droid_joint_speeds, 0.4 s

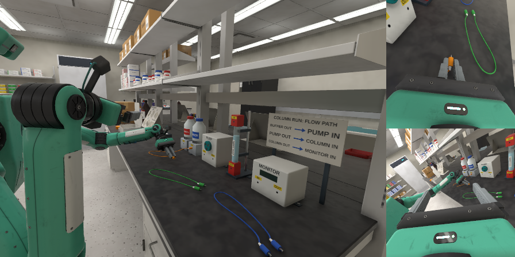R joints 31 31 33 138 -78 90 17, 407 -280 1260, 52 85 -7, 80 -51 -31, 110. L joints 56 31 -47 75 -83 67 -53, 734 121 950, 17 -79 -59, -98 -22 1, 13. Torso joints 627. Base. Camera 358 -808 1293, 47 86 -18, 88 -48 2

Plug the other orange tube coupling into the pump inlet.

[0.00, 0.00, 0.00, 0.00, 0.00, 0.00, 0.00, 0.00, -0.01, 0.07, -0.11, 0.32, -0.58, -0.49, 0.97, 1.00, 0.000, 0.000, 0.000, 0.000]
